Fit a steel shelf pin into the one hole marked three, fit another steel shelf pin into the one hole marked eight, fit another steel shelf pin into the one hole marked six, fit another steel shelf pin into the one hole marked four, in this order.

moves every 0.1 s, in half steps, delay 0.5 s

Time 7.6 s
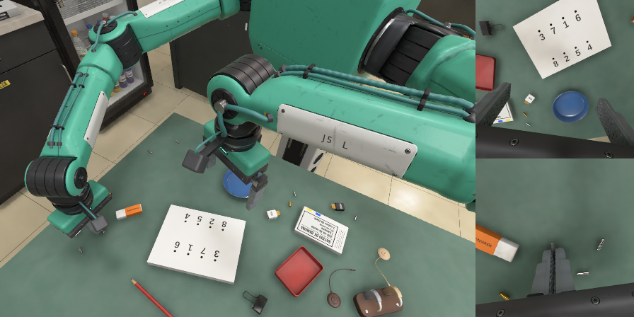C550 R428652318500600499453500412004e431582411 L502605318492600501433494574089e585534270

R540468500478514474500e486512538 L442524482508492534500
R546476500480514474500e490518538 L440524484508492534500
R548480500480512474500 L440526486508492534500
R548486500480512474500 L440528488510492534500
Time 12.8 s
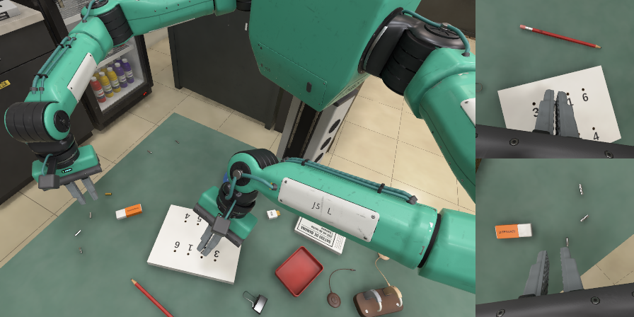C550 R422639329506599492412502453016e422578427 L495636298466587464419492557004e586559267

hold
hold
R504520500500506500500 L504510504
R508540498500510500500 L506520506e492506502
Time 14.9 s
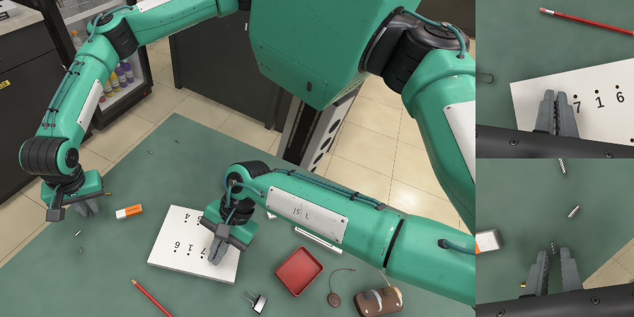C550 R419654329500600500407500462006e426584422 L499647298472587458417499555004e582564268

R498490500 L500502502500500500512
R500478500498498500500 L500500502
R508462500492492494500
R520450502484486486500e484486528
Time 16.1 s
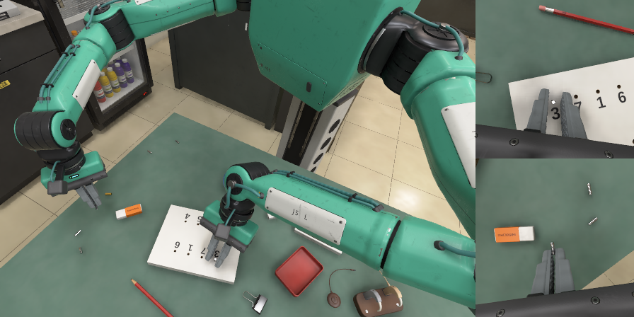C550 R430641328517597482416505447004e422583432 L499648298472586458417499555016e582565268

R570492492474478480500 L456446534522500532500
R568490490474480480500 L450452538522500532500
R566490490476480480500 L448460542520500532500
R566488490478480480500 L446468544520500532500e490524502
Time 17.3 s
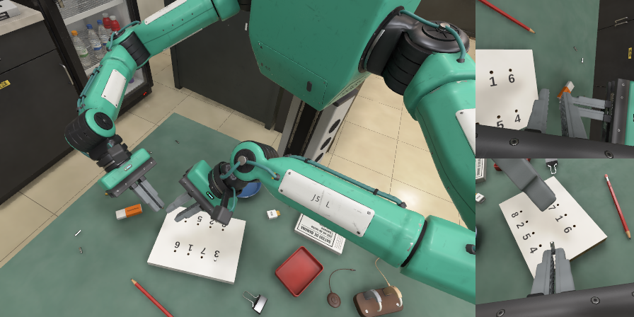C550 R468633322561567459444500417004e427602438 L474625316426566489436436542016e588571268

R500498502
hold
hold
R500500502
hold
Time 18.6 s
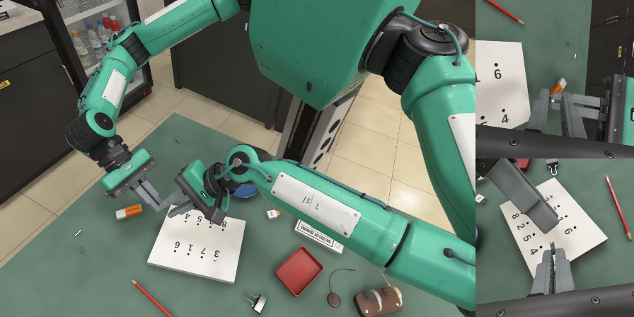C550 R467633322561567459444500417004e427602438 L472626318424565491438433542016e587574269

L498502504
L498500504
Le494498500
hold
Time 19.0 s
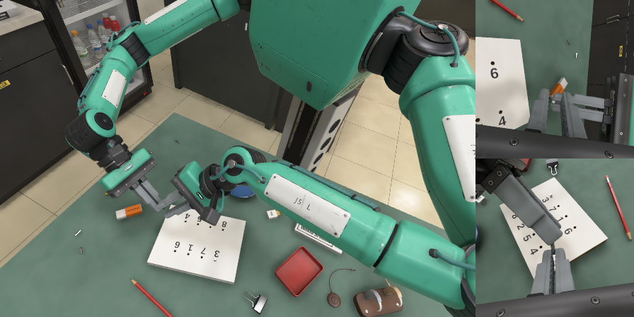C550 R467633322561567459444500417004e427602438 L469630319424565491438433542016e583577270

L502498500500498500484
hold
hold
L502500502500500500500
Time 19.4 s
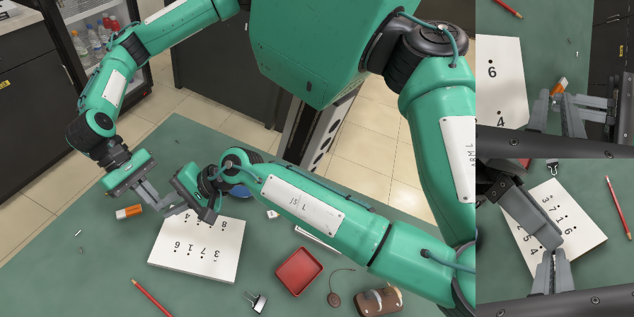C550 R467633322561567459444500417004e427602438 L468631320424565491438433542016e582577270

hold
L502500502
hold
R500496502498500500500
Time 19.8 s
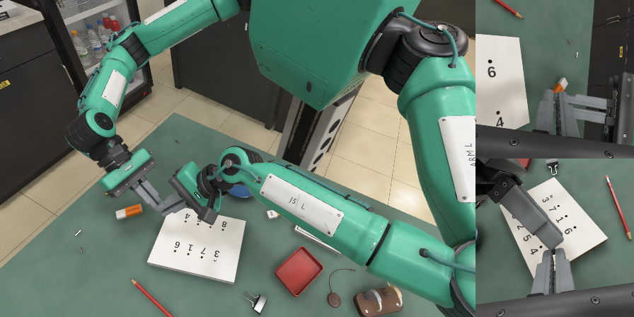C550 R467633322561567459444500417004e427602438 L468630320424564490438433541004e582577270

hold
R500496502500500500512
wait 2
R502500502
R500500504
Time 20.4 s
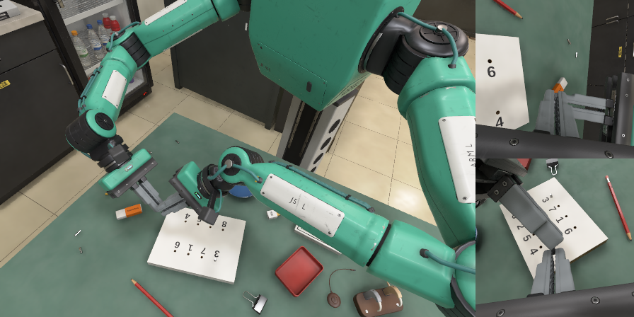C550 R467633322561567458444500417004e427602438 L468630320424564490438433541004e583577270

R494500508 L506490498
R484500516e494492510 L514482494498500498500
R472500536506500510500 L530478490492500490500
R460498560514500520500 L546476490486502480500e504446492
R458498580518500526500 L562484490482500472500
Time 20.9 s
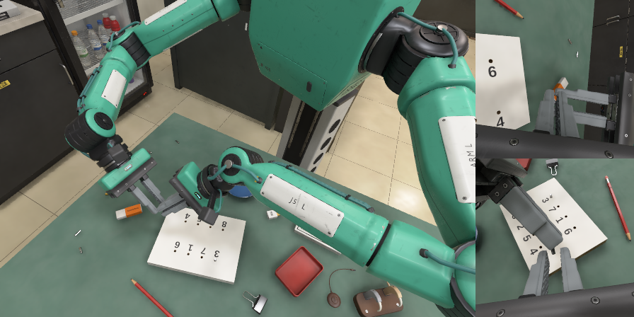C550 R467633322561567459444500417016e427602438 L469631320424564490438433541004e582577270

R459500590520500530500 L572496494478500468500
R461500594522500532500 L574512498476500466500
R465502596522500530500 L572524498478500466500
R467504598522498530500 L568534500478500468500e474488504
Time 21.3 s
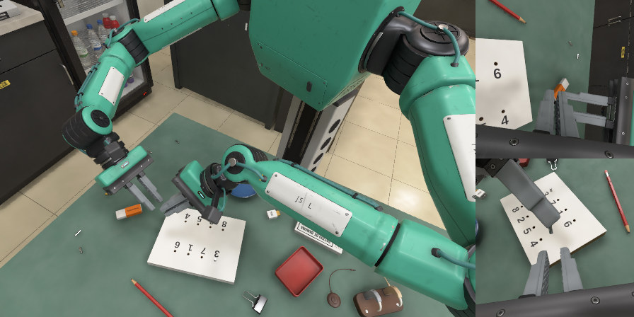C550 R462634328558571461444500417016e424597444 L473627317427568488435438544004e585570268

R469504598522498530500 L564540502476500468500e462492506
R471508598522500530500 L554548504478498468500e452504508
R471512596522500530500 L542554504480498470500e442514514
R473522592522500530500 L526552504484500478500
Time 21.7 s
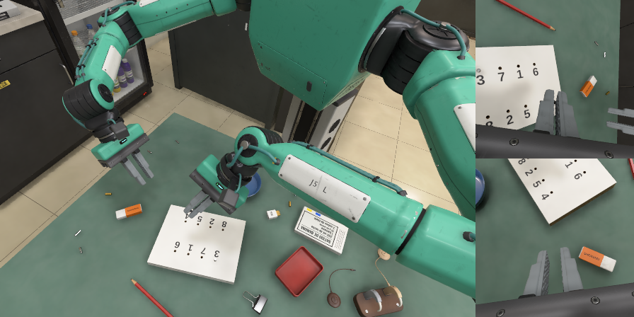C550 R453634347540587472444500417016e419588456 L488628316444580476423462552004e585564268

R478526584520500528500e500484532 L514540502490500486500
R486530560514500520500e500490524 L508520502
R494528534508500512500 L504506502
R498518516
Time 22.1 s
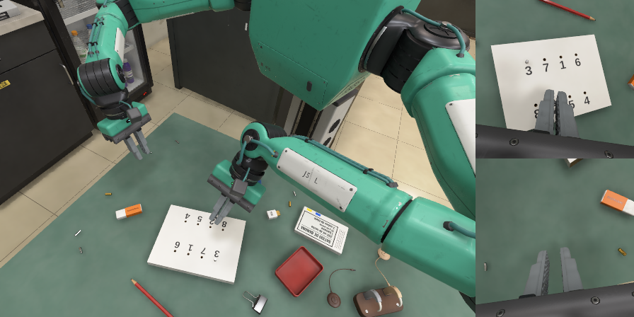C550 R446636370516598489444500417016e417582468 L501639316466586461417492555004e576564269

R502506504
L502498500
hold
hold
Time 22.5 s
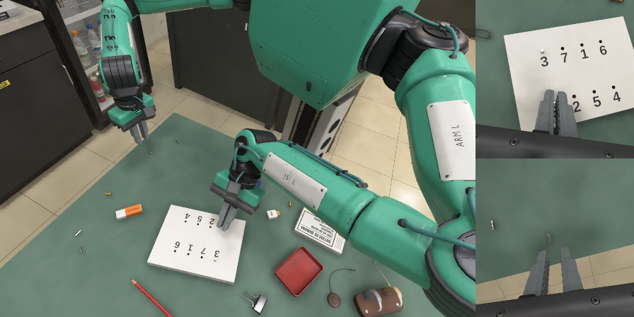C550 R442642383501600498444499417016e417580474 L503644316472586457417500555004e571567270

hold
hold
R504498498 L504498500
hold
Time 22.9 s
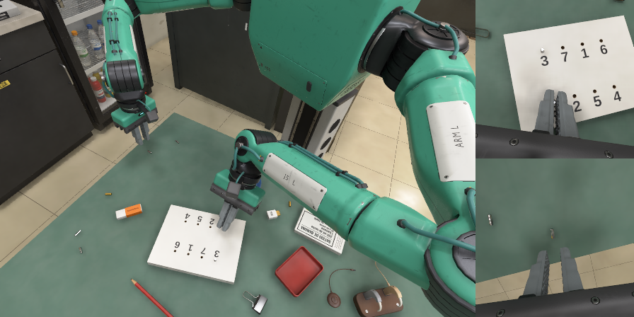C550 R442644384500600500444500417016e418580474 L503644316472586458417500555004e572567270

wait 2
R504518502500502500500 L500502502
R506538500500504500500 L498504504
R504544500500504500500 L498506502
R502536500500504500500 L500506500
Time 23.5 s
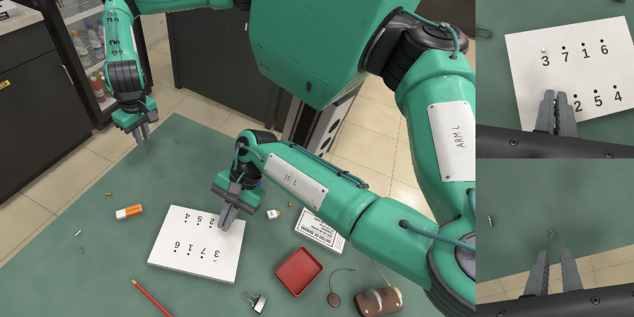C550 R442644384500600500444500417016e418580474 L503644316471586458417500555004e572567270

R504526500 L502504500
R504516500
L502500500
L502502500
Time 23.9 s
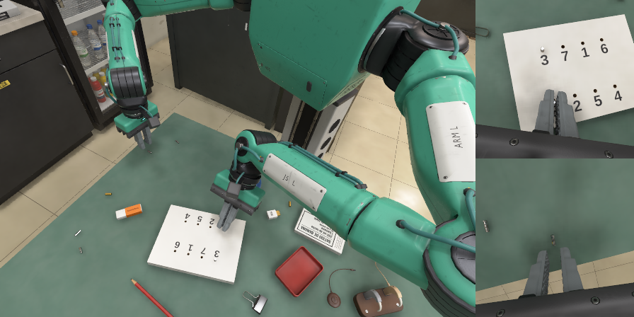C550 R442650383500600500442500418016e418583473 L503645317472586458417500555004e571568271

L500504500
R502502502
L502504500
hold
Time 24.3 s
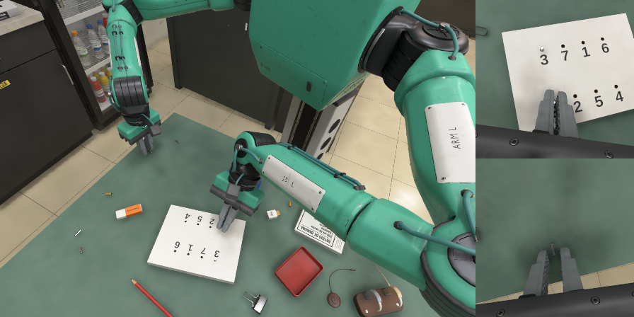C550 R443654383501600500442500419015e419585473 L503646316471586458417500555004e571568271

hold
R502500500500500502485 L502500500
L502496500
hold
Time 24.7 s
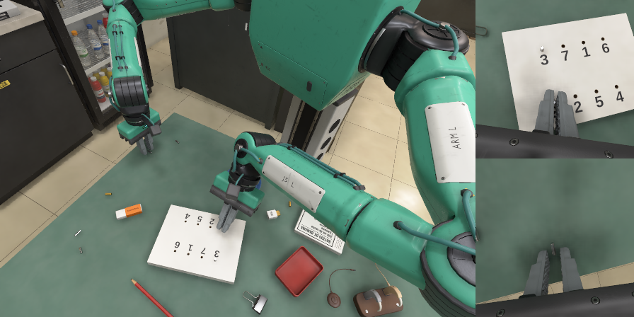C550 R443654383501600500442500419015e419585473 L503646316471586457417500555004e571568271

R500498500500500500500 L500498502
L500500502
L502500500
L502500500
L502502500
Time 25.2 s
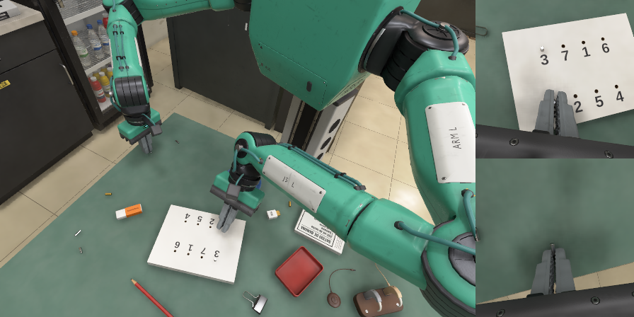C550 R443654384500600500442500419004e419585473 L503646316471586458417500555004e571568271

hold
L502502502
L502502502
hold
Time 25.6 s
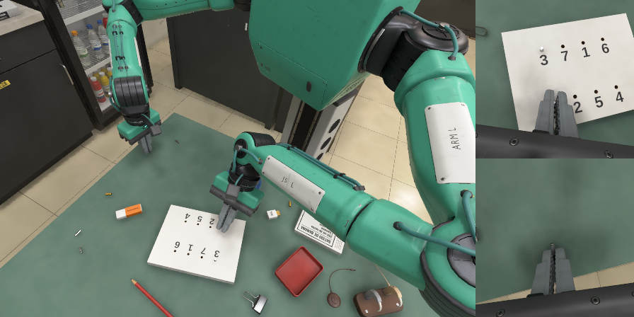C550 R443654383500600500442500419004e419585473 L502646316471586458417500555004e571568271

hold
L502504502
L502508502
L502510502
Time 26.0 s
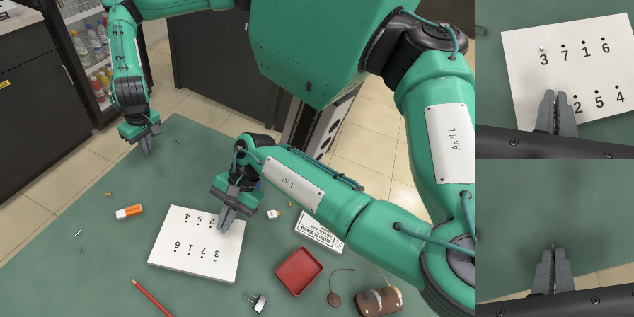C550 R443654383500600500442500419004e419585473 L502647316471586457417500555004e571569271

L502510502
hold
hold
R502490500 L502502502502500498512
R502478500500500498500 L502500502
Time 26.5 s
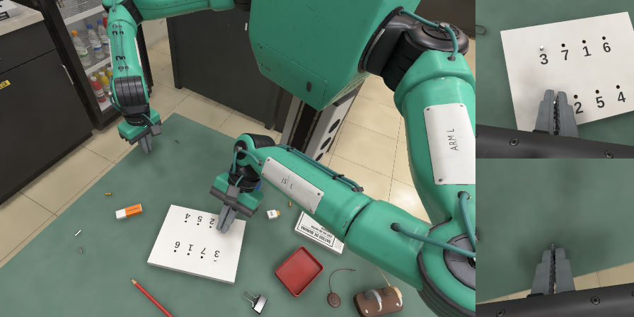C550 R443654383500600500442500419004e419585473 L502648316471586457417500555004e571570271

R504462496492500490500
R508452490486498480500
R512450476482498474500
R518456460480500470500 L502496500
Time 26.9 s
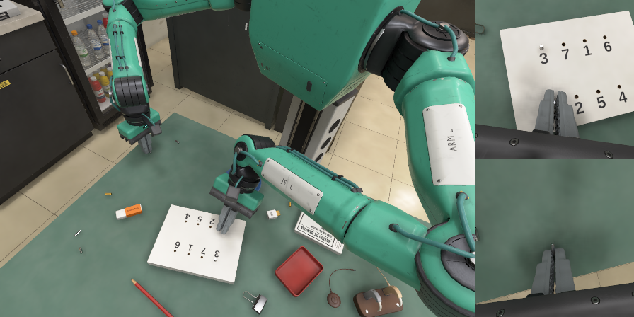C550 R443654383500600500442500419004e419585473 L503649316472586457417500555015e571570271

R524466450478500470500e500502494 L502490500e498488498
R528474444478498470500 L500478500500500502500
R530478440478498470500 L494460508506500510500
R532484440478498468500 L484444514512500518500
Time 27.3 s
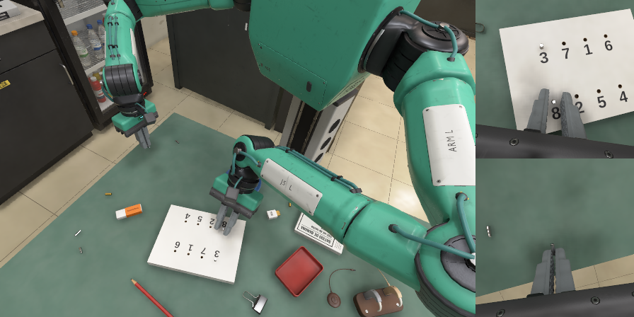C550 R444644381513599491442500418004e419583477 L502648317472586458417500555016e571570271

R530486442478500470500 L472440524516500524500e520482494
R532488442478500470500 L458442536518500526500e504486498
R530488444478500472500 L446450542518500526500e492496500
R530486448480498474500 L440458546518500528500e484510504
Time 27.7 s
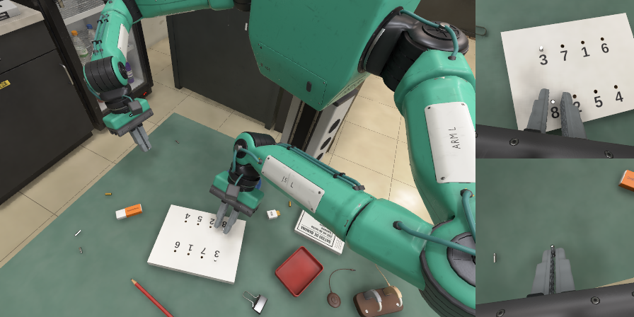C550 R449638369535591477443501418004e419585474 L502644317469586459417497555016e572567270

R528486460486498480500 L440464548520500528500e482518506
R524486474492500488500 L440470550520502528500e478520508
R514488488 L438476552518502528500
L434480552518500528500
